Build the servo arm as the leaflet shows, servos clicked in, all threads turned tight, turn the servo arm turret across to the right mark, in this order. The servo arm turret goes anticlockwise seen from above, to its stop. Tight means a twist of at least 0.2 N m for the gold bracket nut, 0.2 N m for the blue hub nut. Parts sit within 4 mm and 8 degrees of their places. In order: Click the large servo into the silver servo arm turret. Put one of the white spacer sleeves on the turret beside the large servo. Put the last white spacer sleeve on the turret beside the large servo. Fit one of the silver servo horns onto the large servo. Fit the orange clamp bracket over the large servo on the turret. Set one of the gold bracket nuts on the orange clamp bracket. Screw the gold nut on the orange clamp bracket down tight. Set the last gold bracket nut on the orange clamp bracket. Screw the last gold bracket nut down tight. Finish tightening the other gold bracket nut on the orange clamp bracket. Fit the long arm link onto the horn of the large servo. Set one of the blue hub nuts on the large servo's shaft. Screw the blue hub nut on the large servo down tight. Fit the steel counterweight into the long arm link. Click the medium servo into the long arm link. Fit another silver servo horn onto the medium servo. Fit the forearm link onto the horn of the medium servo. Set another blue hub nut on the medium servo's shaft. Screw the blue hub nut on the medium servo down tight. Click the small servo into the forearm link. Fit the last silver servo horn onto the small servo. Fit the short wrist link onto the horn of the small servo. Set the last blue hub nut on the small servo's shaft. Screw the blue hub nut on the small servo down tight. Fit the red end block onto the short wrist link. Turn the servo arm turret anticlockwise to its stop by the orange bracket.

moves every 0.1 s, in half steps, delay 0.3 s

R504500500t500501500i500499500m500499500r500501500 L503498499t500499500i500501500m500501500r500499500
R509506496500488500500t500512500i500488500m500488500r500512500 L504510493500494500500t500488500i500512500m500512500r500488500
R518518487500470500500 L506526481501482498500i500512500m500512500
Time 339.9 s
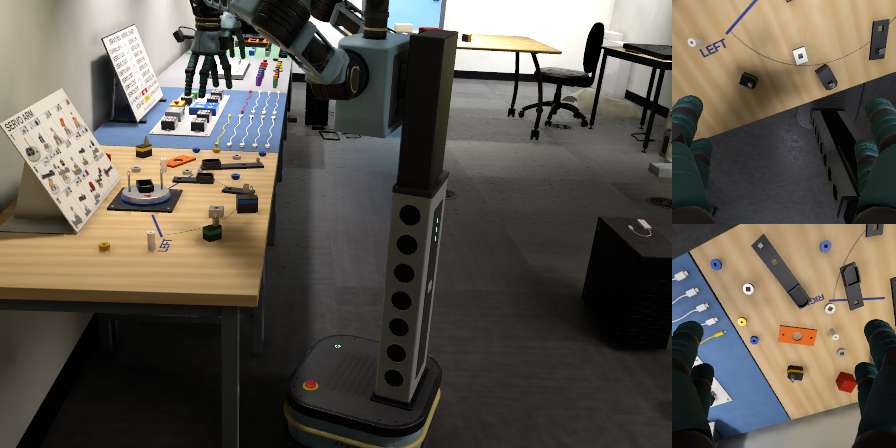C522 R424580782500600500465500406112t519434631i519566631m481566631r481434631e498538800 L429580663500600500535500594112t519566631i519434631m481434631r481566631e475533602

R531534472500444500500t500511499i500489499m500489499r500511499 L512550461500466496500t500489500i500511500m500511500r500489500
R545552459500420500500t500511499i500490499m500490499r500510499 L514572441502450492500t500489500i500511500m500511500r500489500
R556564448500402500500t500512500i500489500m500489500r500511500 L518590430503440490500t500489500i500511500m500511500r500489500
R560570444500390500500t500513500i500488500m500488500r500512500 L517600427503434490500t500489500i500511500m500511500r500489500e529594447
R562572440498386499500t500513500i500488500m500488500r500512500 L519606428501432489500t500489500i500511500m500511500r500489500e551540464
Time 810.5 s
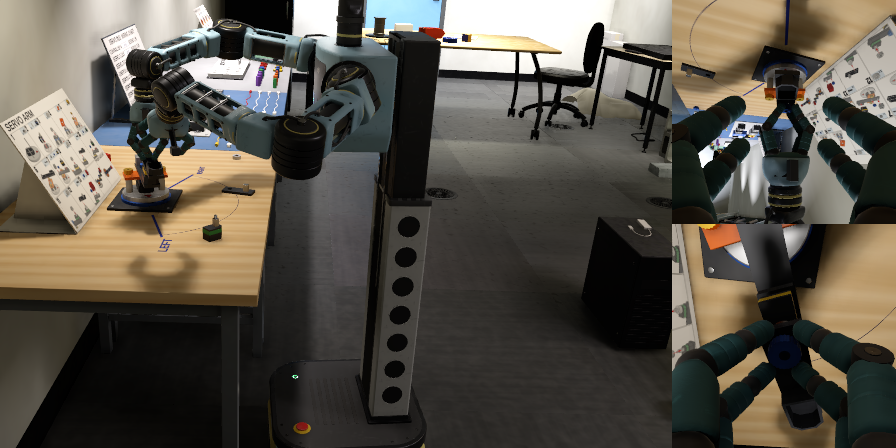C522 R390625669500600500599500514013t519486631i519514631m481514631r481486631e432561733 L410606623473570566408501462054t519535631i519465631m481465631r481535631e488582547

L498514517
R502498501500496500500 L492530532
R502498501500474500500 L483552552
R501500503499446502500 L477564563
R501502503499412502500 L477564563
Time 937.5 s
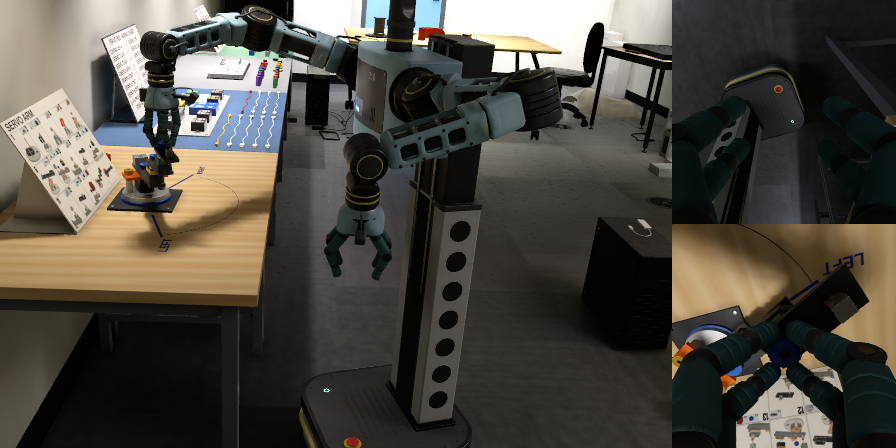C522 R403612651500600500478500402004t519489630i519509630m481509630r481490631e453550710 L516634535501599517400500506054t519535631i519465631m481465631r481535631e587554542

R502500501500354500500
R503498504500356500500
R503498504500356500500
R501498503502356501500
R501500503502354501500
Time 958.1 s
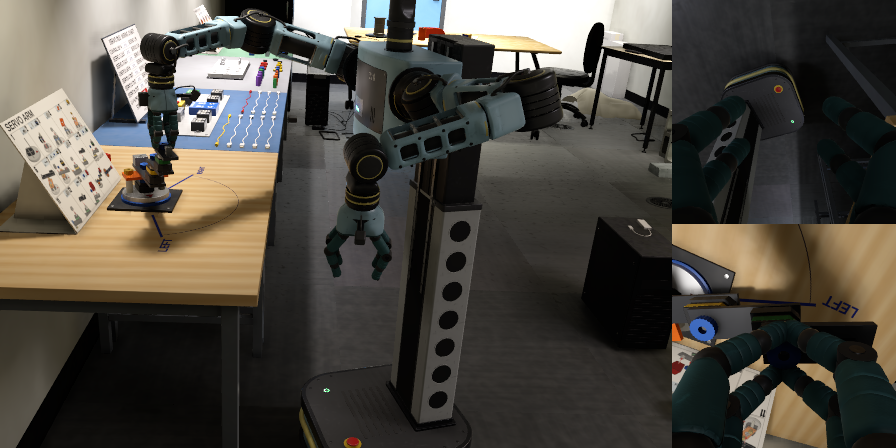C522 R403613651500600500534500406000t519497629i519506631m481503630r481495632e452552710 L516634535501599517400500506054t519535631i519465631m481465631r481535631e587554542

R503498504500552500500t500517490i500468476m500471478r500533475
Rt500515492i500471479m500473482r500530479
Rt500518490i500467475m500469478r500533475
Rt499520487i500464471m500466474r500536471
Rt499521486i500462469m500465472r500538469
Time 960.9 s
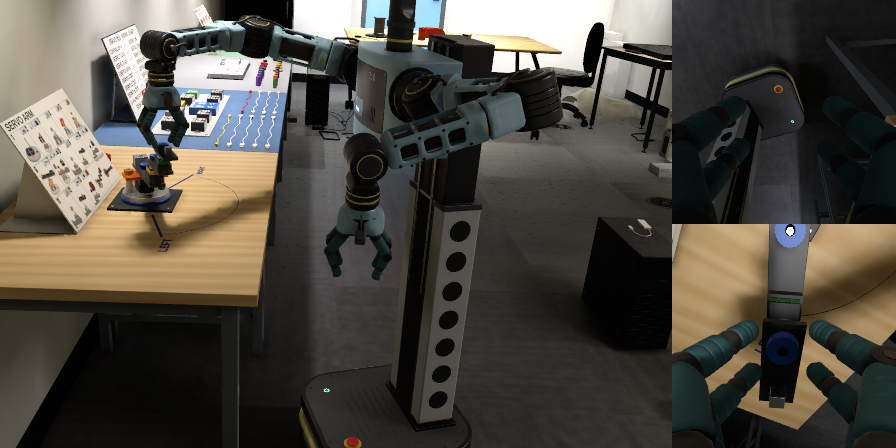C522 R403612651500600500578500562035t519475631i519526631m481526631r481474631e451556711 L516634535501599517400500506054t519535631i519465631m481465631r481535631e587554542

R503500504499348502500
R501500503499348502500
R501500503500348500500
R501498503500348500500
R503498504502348501500
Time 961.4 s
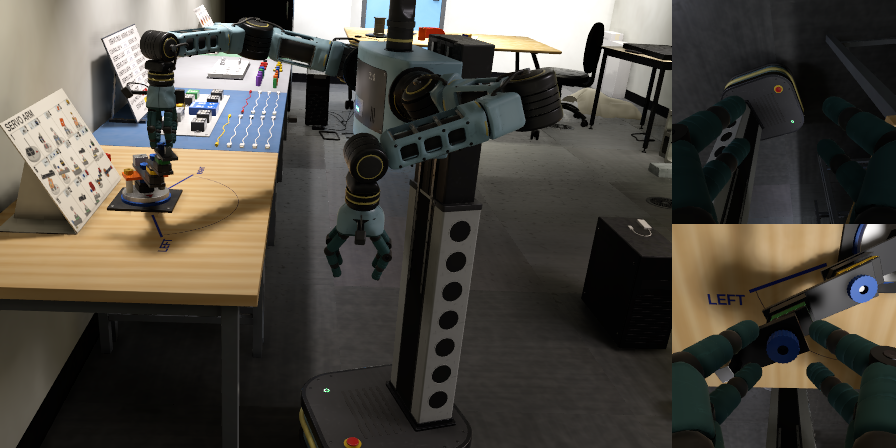C522 R403611651500600500483500599035t519475631i519526631m481526631r481474631e451557712 L516634535501599517400500506054t519535631i519465631m481465631r481535631e587554542

R503500504500348500500e499502497
R503500504500348500500
R501500503500352500500
R500498504502368501500
R495498509505390503500
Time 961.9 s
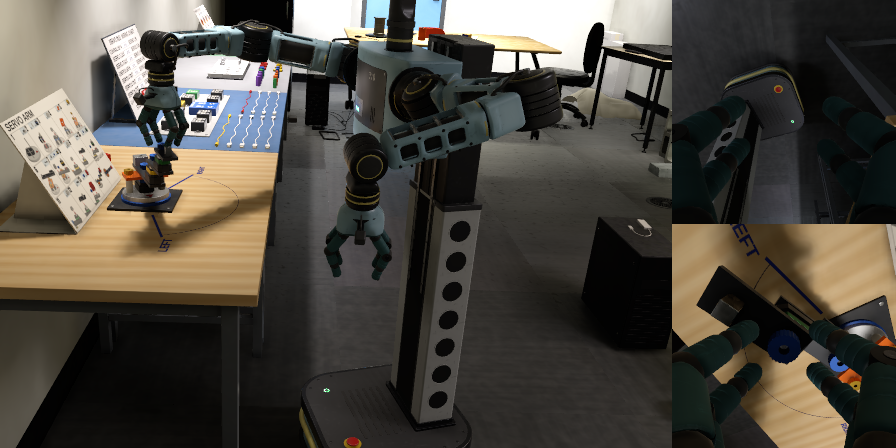C522 R403611651500600500409500542035t519475631i519526631m481526631r481474631e451559712 L516634535501599517400500506054t519535631i519465631m481465631r481535631e587554542

R491498516509428505500
R489496519511462506500
R491496520511486506500
R493498517509498505500
R496504511
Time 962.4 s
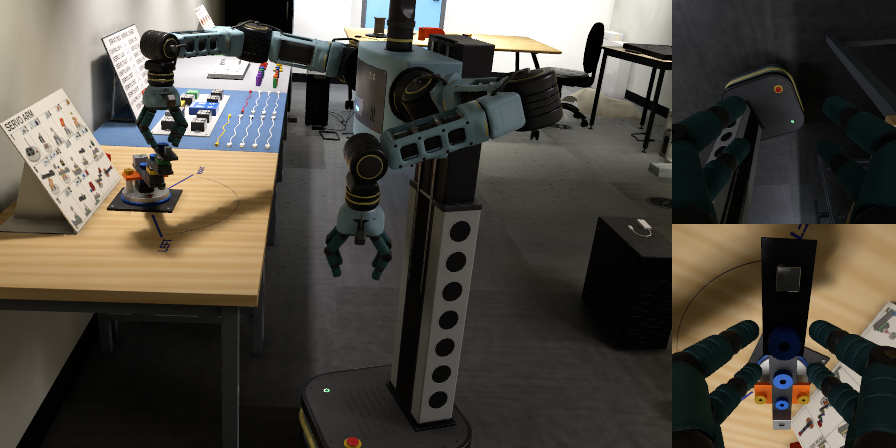C522 R403612652499600501413499452035t519475631i519526631m481526631r481474631e451559712 L516634535501599517400500506054t519535631i519465631m481465631r481535631e587554542

R498510508
R500510504
R501508503
hold
hold
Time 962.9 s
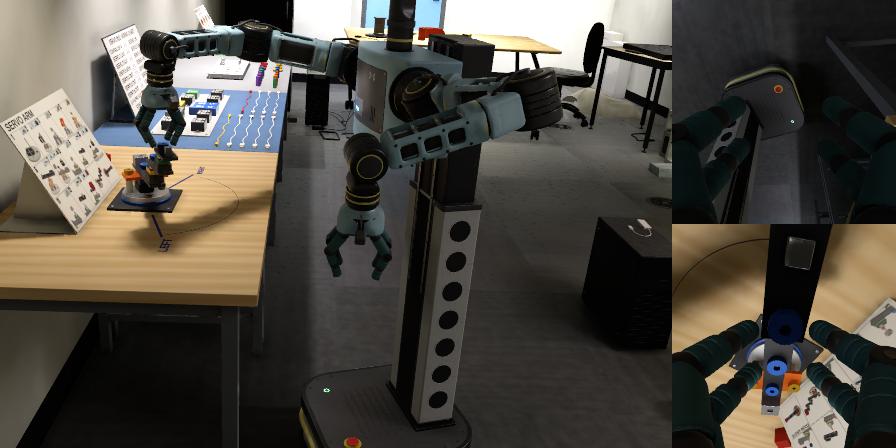C522 R401612655495600507418500443035t519475631i519526631m481526631r481474631e451559712 L516634535501599517400500506054t519535631i519465631m481465631r481535631e587554542

hold
Rt500505500i500496500m500495500r500505500
hold
R500498504t500505500i500496500m500495500r500505500
Rt500505500i500496500m500495500r500505500
Rt500505500i500496500m500495500r500505500
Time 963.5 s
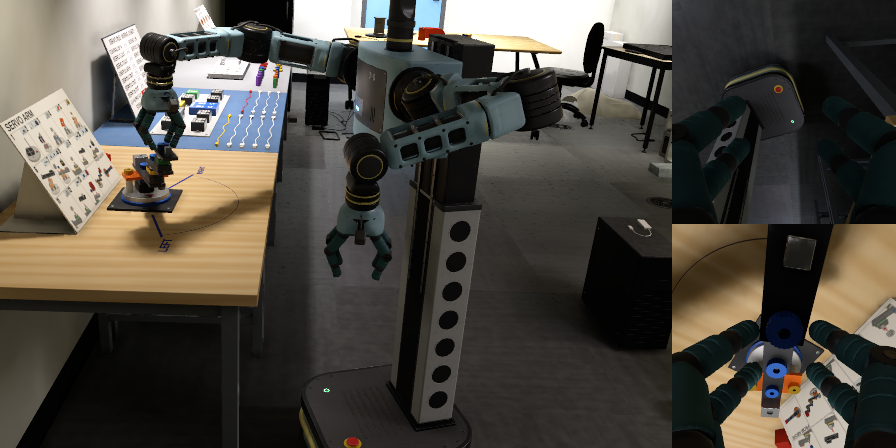C522 R401613655495600507418500443033t519476631i519525631m481525631r481475631e451559712 L516634535501599517400500506054t519535631i519465631m481465631r481535631e587554542

Rt499500500i500496500m500495500r500505500
Ri500501500m500495500r500505500
Rt500499500m500495500r500505500
Rm500495500r500505500
Rm500495500r500505500
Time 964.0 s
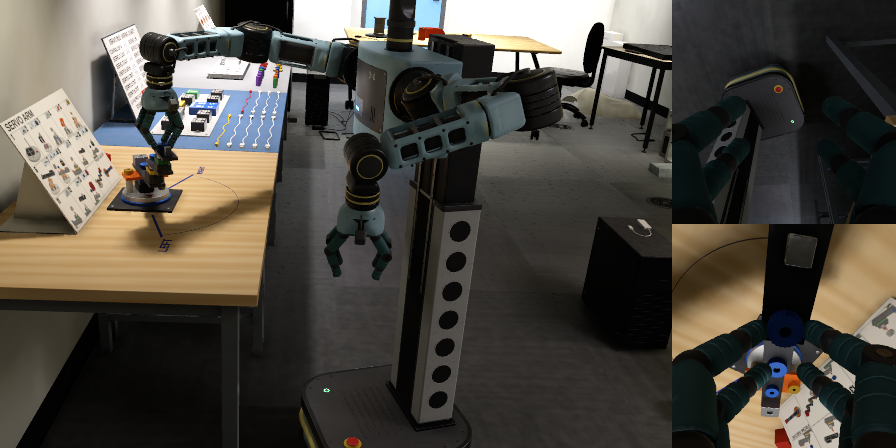C522 R400613655495600507418500443023t519482631i519521631m481518631r481482631e451559712 L516634535501599517400500506054t519535631i519465631m481465631r481535631e587554542

Rm500495500r500505500
Rm500495500r500505500
Rm500495500r500505500
Rt500502500i500499500m500499500r500501500
Rt500512495i500483494m500485492r500515492
